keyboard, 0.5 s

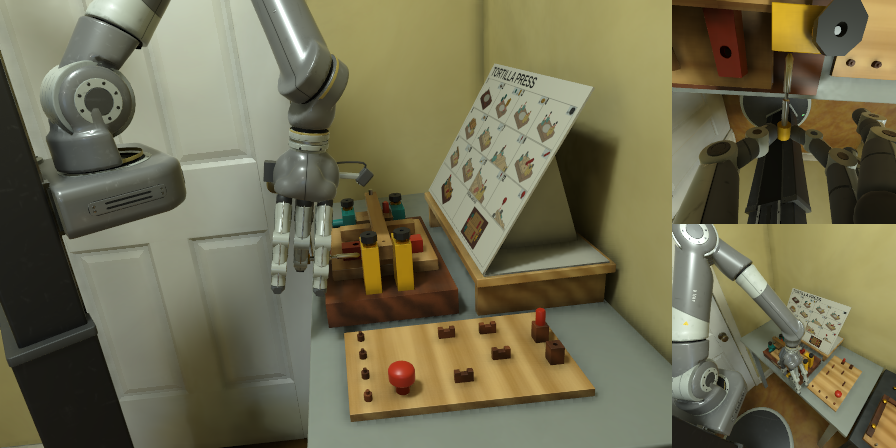R -96 346 768, -19 98 -1, 3 0 -100, 13, tips 0 -20 176, 30 97 175, 0 16 178, -30 97 175. Base. Camera 461, -4 36 93, 99 11 0

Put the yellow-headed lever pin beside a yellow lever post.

> d7 l1 x12
